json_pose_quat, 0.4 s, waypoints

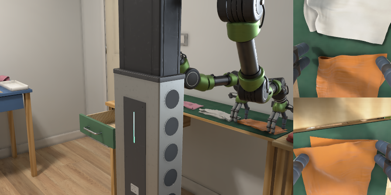R 666 -90 800, -8 0 -100, -100 3 8, 101, tips 0 -61 145, 12 58 147, -12 58 147. L 668 129 801, -9 1 -100, 100 2 -9, 102, tips 0 62 145, 12 -58 147, -12 -58 147. Base. Camera -820 -828 1337, 63 74 -24, 76 -65 0
{"right": {"position": [0.666, -0.090, 0.800], "rotation": [0.028, 0.696, -0.717, -0.027], "gripper": 0.101, "thumb": [0.000, -0.061, 0.145], "index": [0.012, 0.058, 0.147], "middle": [-0.012, 0.058, 0.147]}, "left": {"position": [0.668, 0.129, 0.801], "rotation": [0.034, -0.701, -0.712, 0.030], "gripper": 0.102, "thumb": [0.000, 0.062, 0.145], "index": [0.012, -0.058, 0.147], "middle": [-0.012, -0.058, 0.147]}, "base": [0.000, 0.000, 0.000]}

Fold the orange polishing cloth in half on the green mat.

{"right": {"position": [0.662, -0.097, 0.797], "rotation": [0.030, 0.694, -0.719, -0.027], "gripper": 0.098, "thumb": [0.000, -0.057, 0.146]}, "left": {"position": [0.682, 0.120, 0.799], "rotation": [0.037, -0.702, -0.711, 0.033], "gripper": 0.104, "thumb": [0.000, 0.063, 0.145]}}
